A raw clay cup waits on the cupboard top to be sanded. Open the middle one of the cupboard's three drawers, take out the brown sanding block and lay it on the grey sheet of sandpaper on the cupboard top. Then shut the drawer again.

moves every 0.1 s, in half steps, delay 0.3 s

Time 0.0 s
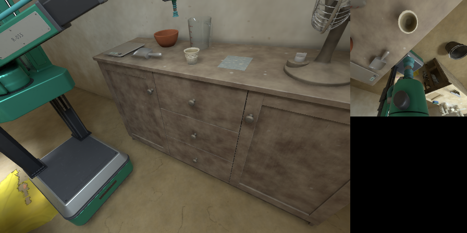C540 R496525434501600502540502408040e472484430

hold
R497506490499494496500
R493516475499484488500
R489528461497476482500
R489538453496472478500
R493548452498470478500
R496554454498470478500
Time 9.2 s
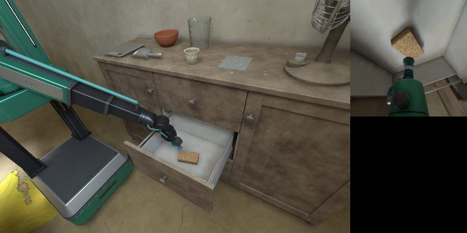C540 R487669388538593496555481581040e447612392

R504504499500500500460
R518522497
R532542495
R536548496
R532542495
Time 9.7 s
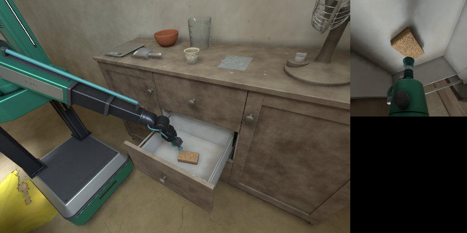C540 R487669388538593496555481581040e448612392

R524532498
R520526499
R518526499
R516522498
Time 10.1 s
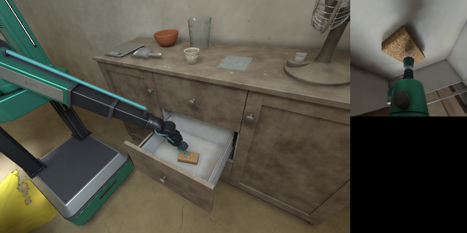C540 R495679387538593496555481581000e456622391

R510514497
R504504499
R498478501
R498448501
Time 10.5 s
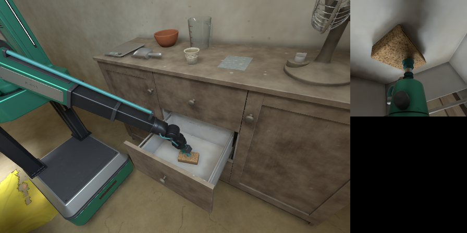C540 R499684386538593496555481581000e460626390

R494420500
R490408501
R492412500
R494424502
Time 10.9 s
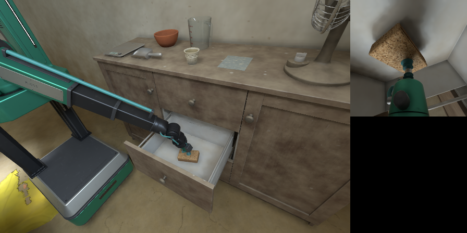C540 R499679386537593496555481581000e459621390

R496454501
hold
hold
hold
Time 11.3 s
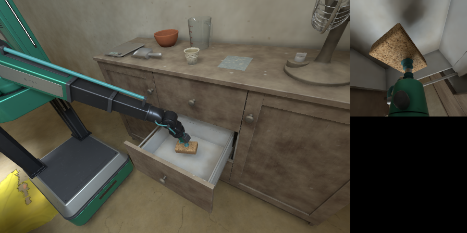C540 R497660387537593496555481581000e457604391

R502464499499502498500
R505424496499504498500
R509400495499506498500
R515396494499506498500
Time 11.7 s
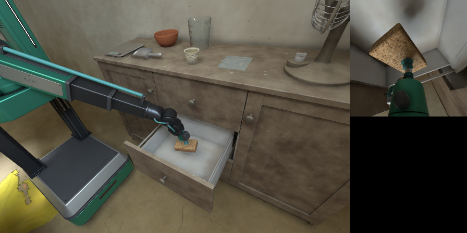C540 R497658387537593496555481581000e456600391

R519394493499506496500
R521394492498506494500
R521394492500506494500
R521394492501506496500
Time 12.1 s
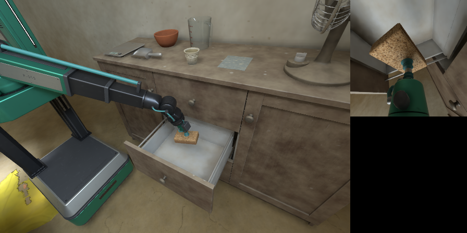C540 R499639386538592495558481579000e457586391

R521394492499506496500
R523394492499506496500
R523394494501506496500
R523394494501506496500
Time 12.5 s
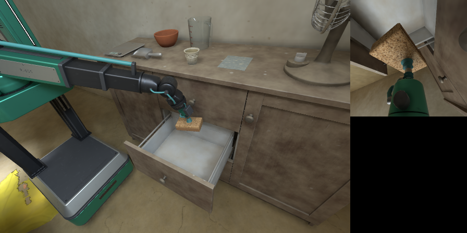C540 R503616384540591493561479576000e460566390

R523396494499506496500
R524398496499506496500
R530396502499506498500
R536400509500506500500
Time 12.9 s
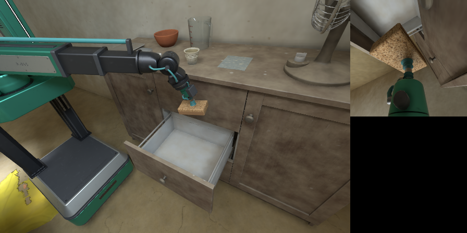C540 R509589382542590491564477573000e464542389

R548408522500508500500
R556422539501508502500
R565442555501508502500
R572460565501506502500
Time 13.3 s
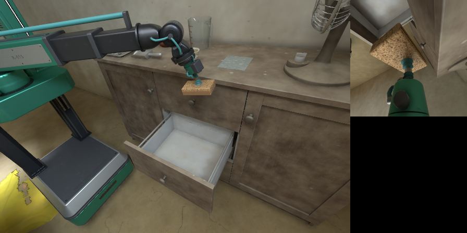C540 R516567383542590489568477570000e472523392

R576474575501506504500
R575482579501506504500
R575488579501504502500
R573492578501504502500
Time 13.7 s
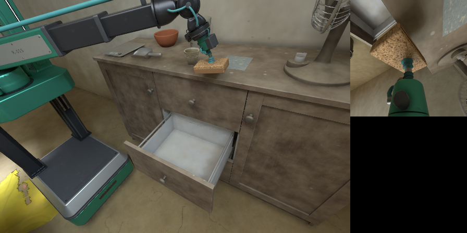C540 R528556394539591487572478566000e484515401

R567496571501504502500
R559500565
R542504549500502500500
R524506529
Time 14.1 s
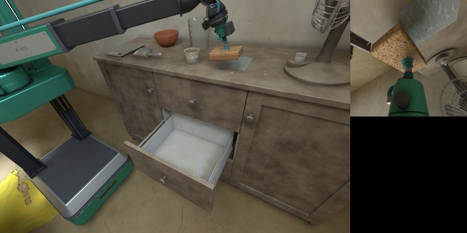C540 R544553411536592486575480563000e502511416

R513506517
R507506511
hold
hold
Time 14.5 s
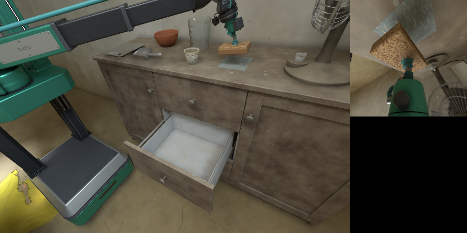C540 R554554422535593486576481562000e513512426

hold
hold
R512524515502500508500
R522550529506500515500
R521558525506500513500
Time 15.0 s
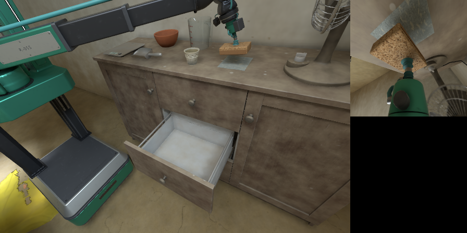C540 R555555423535593486576481562000e513513427

R510548514504500507500
R502532508
R501526504500500500530
R500516500
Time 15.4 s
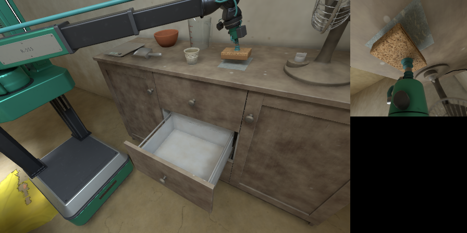C540 R559563427527596489577485561000e520519430

hold
hold
hold
hold
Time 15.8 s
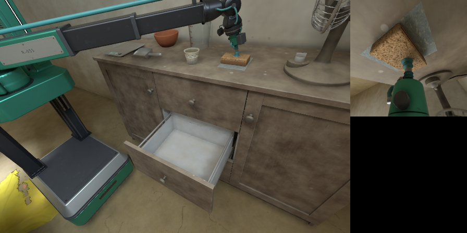C540 R559568428526596490578486561000e522523430

hold
hold
R495484497
R487466491504498499500
R464462468512496497500
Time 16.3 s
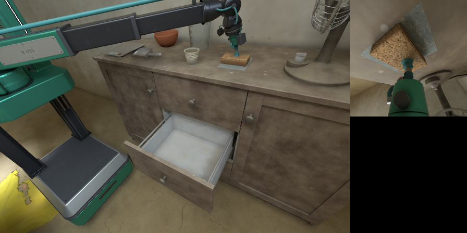C540 R559568428526596489578485561040e521523430

R442468441517494493500
R430480426517494493500
R425492421517494493500
R425506421517494493500
